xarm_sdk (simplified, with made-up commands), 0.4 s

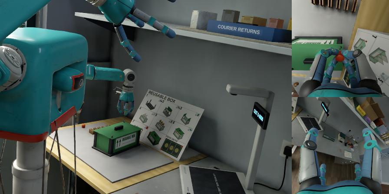R 409 -304 695, 75 51 -43, 54 -84 -4, 126, tips 0 -73 123, 72 0 123, 0 72 123, -72 0 123. L 200 708 161, 0 0 -100, -27 96 0, 12, tips 0 12 122, 13 0 122, 0 -14 122, -12 0 122. Base. Camera 486 -1010 730, -10 96 -26, 98 14 12
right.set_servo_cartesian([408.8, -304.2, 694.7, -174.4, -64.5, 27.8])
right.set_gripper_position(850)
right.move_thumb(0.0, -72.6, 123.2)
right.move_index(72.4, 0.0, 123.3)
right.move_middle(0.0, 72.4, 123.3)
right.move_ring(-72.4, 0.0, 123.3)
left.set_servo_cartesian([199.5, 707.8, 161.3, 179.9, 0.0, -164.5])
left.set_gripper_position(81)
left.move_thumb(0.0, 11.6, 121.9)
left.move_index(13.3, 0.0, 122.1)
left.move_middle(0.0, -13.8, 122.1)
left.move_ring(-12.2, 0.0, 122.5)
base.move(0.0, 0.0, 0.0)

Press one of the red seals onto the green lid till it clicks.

right.set_servo_cartesian([409.1, -304.3, 694.6, -174.4, -64.5, 27.8])
left.set_servo_cartesian([200.1, 707.6, 155.3, 179.9, 0.1, -164.6])
left.set_gripper_position(0)
left.move_thumb(0.0, -17.4, 97.2)
left.move_index(-25.7, 0.0, 83.7)
left.move_middle(0.0, 25.8, 83.0)
left.move_ring(26.2, 0.0, 83.2)
